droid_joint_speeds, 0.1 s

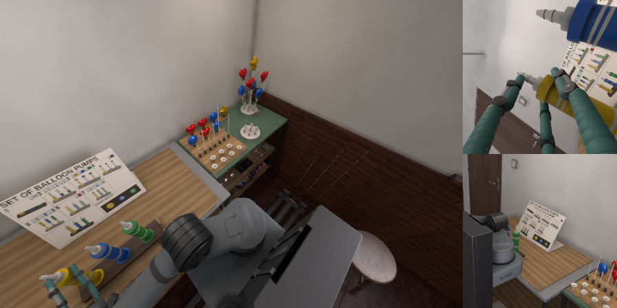R joints -64 -28 104 61 155 -161 -95, 377 508 217, 88 1 47, 24 -87 -44, 57. Torso joints 809. Base. Camera -6 116 848, 45 -44 -78, -70 -71 0

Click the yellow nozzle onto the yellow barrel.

[-0.08, 0.12, 0.25, -0.37, -0.22, 0.12, -0.26, 0.62, 0.000, 0.000, 0.000, 0.00]
